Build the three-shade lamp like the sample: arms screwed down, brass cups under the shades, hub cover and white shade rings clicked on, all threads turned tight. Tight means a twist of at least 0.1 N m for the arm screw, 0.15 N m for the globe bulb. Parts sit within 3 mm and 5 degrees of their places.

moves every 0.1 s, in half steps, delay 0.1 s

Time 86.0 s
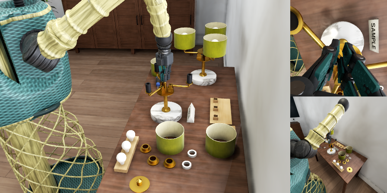C533 R517681577500600501570501429009e492536499

R506500484498604500500e474458554
R504500486498584500500e478468546
R500500490498556498500e482478536
R500500496498528498500e490488522
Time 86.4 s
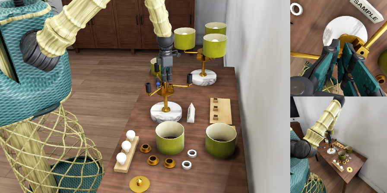C533 R518682574500600501509501400009e487528508

R500500498498508500500
R500500500
hold
R500500500500500500510
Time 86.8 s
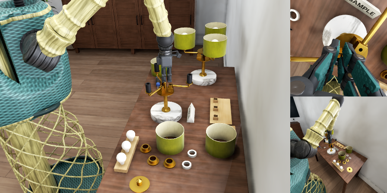C533 R518682574500600500502500400009e486527510

R500500500500500500506
hold
hold
R500500502500496500500
